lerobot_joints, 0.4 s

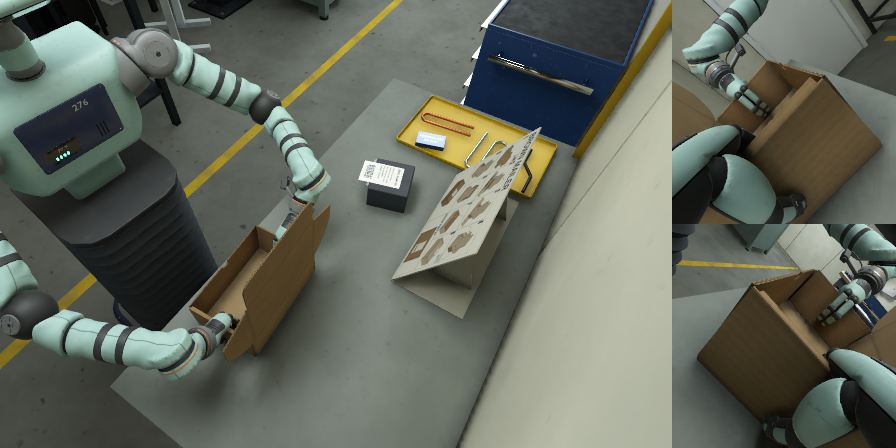R joints 52 20 -34 58 108 -93 -47, 512 -56 839, -1 5 -100, -18 98 6, 5, tips 12 31 103, 17 48 104, 4 49 104. L joints 31 44 -28 88 111 -78 -38, 468 189 854, 3 -16 -99, -17 97 -16, 11, tips 13 -30 103, 17 -53 104, 4 -54 104. Torso joints 289. Base. Camera 926 -173 1773, -36 45 -81, 77 64 1
{"right_j1.pos": 51.6, "right_j2.pos": 19.7, "right_j3.pos": -34.2, "right_j4.pos": 58.4, "right_j5.pos": 107.6, "right_j6.pos": -92.9, "right_j7.pos": -46.8, "right_grip.pos": 6, "right_thumb_x.pos": 12.5, "right_thumb_y.pos": 31.1, "right_thumb_z.pos": 103.3, "right_index_x.pos": 17.4, "right_index_y.pos": 48.0, "right_index_z.pos": 103.9, "right_middle_x.pos": 3.9, "right_middle_y.pos": 48.9, "right_middle_z.pos": 104.2, "left_j1.pos": 30.8, "left_j2.pos": 43.5, "left_j3.pos": -27.5, "left_j4.pos": 87.8, "left_j5.pos": 110.9, "left_j6.pos": -78.3, "left_j7.pos": -38.3, "left_grip.pos": 14, "left_thumb_x.pos": 13.0, "left_thumb_y.pos": -29.6, "left_thumb_z.pos": 102.7, "left_index_x.pos": 17.2, "left_index_y.pos": -53.1, "left_index_z.pos": 104.5, "left_middle_x.pos": 3.7, "left_middle_y.pos": -53.9, "left_middle_z.pos": 104.3, "t1.pos": 288.9, "forward.pos": 0.0, "left.pos": 0.0, "turn_left.pos": 0.0}

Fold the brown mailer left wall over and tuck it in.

{"right_j1.pos": 51.4, "right_j2.pos": 18.9, "right_j3.pos": -34.0, "right_j4.pos": 56.5, "right_j5.pos": 107.4, "right_j6.pos": -92.4, "right_j7.pos": -48.6, "right_grip.pos": 1, "right_thumb_x.pos": 14.1, "right_thumb_y.pos": 43.0, "right_thumb_z.pos": 98.9, "right_index_x.pos": 16.7, "right_index_y.pos": 41.8, "right_index_z.pos": 101.5, "right_middle_x.pos": 3.9, "right_middle_y.pos": 46.9, "right_middle_z.pos": 103.5, "left_j1.pos": 29.7, "left_j2.pos": 42.4, "left_j3.pos": -26.1, "left_j4.pos": 85.6, "left_j5.pos": 113.2, "left_j6.pos": -77.9, "left_j7.pos": -42.1, "left_grip.pos": 0, "left_thumb_x.pos": 16.1, "left_thumb_y.pos": -50.8, "left_thumb_z.pos": 93.9, "left_index_x.pos": 17.2, "left_index_y.pos": -37.1, "left_index_z.pos": 98.5, "left_middle_x.pos": 3.7, "left_middle_y.pos": -45.9, "left_middle_z.pos": 101.3, "t1.pos": 288.2, "forward.pos": -0.1, "left.pos": 0.0, "turn_left.pos": 0.0}
